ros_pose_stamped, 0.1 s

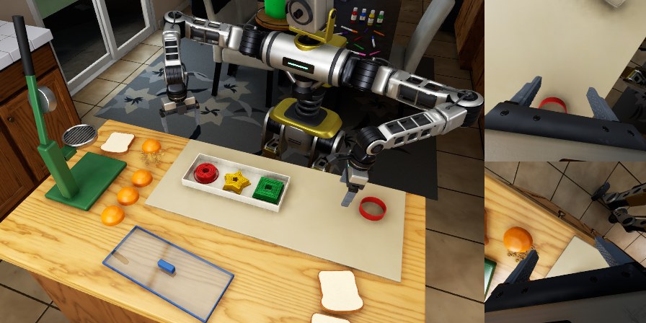R 380 -320 1022, 0 0 -100, -84 54 0, 110. L 359 306 1015, 5 -13 -99, -92 -40 0, 88. Base. Camera 1139 438 1843, -60 -39 -69, -54 84 -1
right_pose: {position: {x: 0.3801, y: -0.3200, z: 1.0221}, orientation: {x: -0.478, y: 0.878, z: 0.000, w: 0.001}}
right_gripper: {position: 0.1096}
left_pose: {position: {x: 0.3594, y: 0.3063, z: 1.0146}, orientation: {x: 0.835, y: -0.545, z: 0.057, w: 0.039}}
left_gripper: {position: 0.0880}
base: {forward: 0.0000, left: 0.0000, turn_left: 0.000}

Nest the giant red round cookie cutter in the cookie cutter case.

right_pose: {position: {x: 0.3801, y: -0.3199, z: 1.0221}, orientation: {x: -0.478, y: 0.878, z: -0.001, w: 0.001}}
left_pose: {position: {x: 0.3454, y: 0.3528, z: 1.0135}, orientation: {x: 0.842, y: -0.534, z: 0.064, w: 0.041}}
base: {forward: -0.0001, left: 0.0000, turn_left: 0.000}
